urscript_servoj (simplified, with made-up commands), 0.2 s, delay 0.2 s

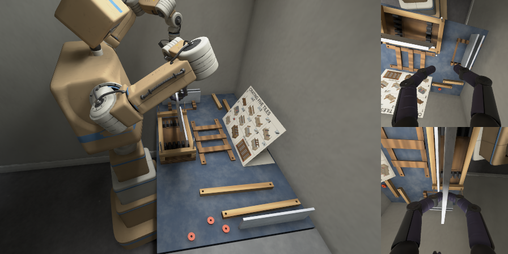R joints 118 9 -100 113 -56 13 34, 323 4 306, 8 33 -94, -97 23 0, 3, tips 0 -9 145, 0 11 146. L joints 133 21 -110 95 -84 39 69, 386 204 394, 0 0 -100, 0 100 0, 36, tips 0 27 146, 0 -26 146. Torso joints 586. Base. Camera 74 -737 821, 30 67 -68, 92 -39 2
right: servoj([2.0645, 0.1546, -1.7492, 1.9709, -0.9738, 0.2198, 0.5870])
right: rq_move(248)
right: set_thumb([0.000, -0.009, 0.145])
right: set_index([0.000, 0.011, 0.146])
left: servoj([2.3245, 0.3644, -1.9176, 1.6559, -1.4695, 0.6761, 1.2030])
left: rq_move(181)
left: set_thumb([0.000, 0.027, 0.146])
left: set_index([0.000, -0.026, 0.146])
set_torso([0.586])
set_base([0.000, 0.000, 0.0000])

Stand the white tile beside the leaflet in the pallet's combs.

right: servoj([2.0390, 0.1510, -1.7793, 1.9839, -0.9512, 0.1754, 0.5851])
right: rq_move(255)
right: set_thumb([0.000, 0.016, 0.131])
right: set_index([0.000, -0.025, 0.122])
left: servoj([2.3219, 0.3664, -1.9165, 1.6604, -1.4673, 0.6730, 1.2071])
set_torso([0.587])
set_base([0.000, 0.000, -0.0001])
